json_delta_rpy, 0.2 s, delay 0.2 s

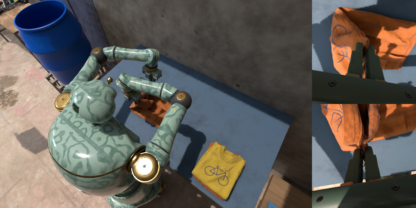R 359 95 163, 13 0 -99, 1 -100 0, 6. L 517 98 165, -9 0 -100, 1 -100 0, 6. Base. Camera 35 -390 1020, 37 37 -85, 61 -79 -8

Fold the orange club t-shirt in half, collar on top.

{"right": {"position": {"x": 1.3, "y": -21.7, "z": -15.0}, "grip": 0.07}, "left": {"position": {"x": 0.9, "y": -22.4, "z": -15.2}, "grip": 0.07}}
